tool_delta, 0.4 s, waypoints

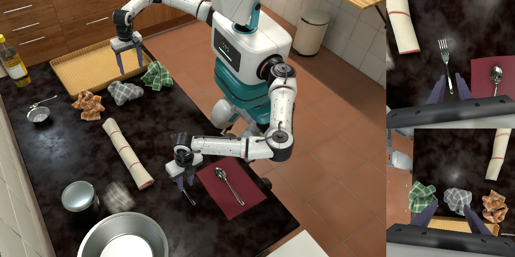R -284 968 1179, 0 100 0, -85 0 -52, 82. L -29 1095 637, 0 100 0, 83 0 55, 32. Base. Camera 1897, 0 77 64, 100 0 0

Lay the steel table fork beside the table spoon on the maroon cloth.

R500500500 L518495508500500501500 B500500500
